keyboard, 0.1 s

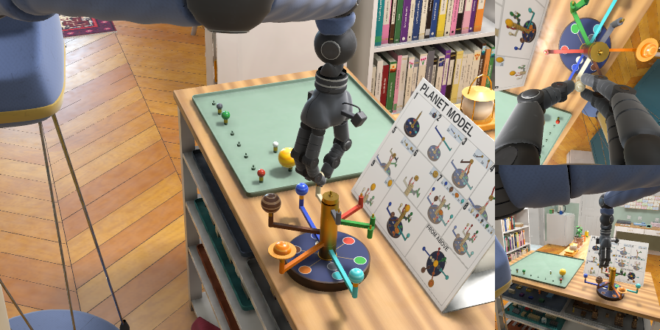R 138 870 1359, -6 100 -5, -75 -8 -65, 9, tips 0 -16 176, 15 15 178, -15 17 179. Base. Camera 1047, 0 53 85, 100 1 0

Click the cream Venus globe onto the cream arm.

> x1 thumb 0 -3 1 index 0 3 1 middle 0 3 1
